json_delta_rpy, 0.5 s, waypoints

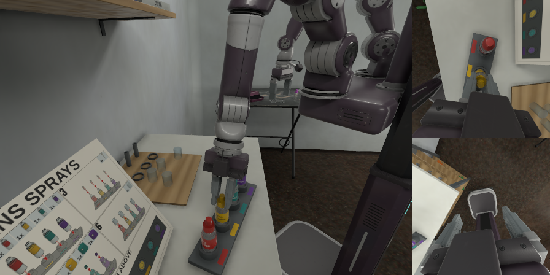R 349 -31 1019, 0 0 -100, 0 -100 0, 94. L 67 568 920, -12 24 -96, 87 49 1, 23. Base. Camera -231 825 1284, 73 -53 -44, -60 -80 -3

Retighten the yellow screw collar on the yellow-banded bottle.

{"right": {"position": {"x": -0.9, "y": 1.1, "z": 0.6}}, "left": {"position": {"x": 3.1, "y": -0.5, "z": -8.6}, "rotation": {"roll": -0.7, "pitch": 0.4, "yaw": -48.3}, "grip": 0.14}, "base": {"forward": -0.1, "left": 0.2, "turn_left": 0.0}}
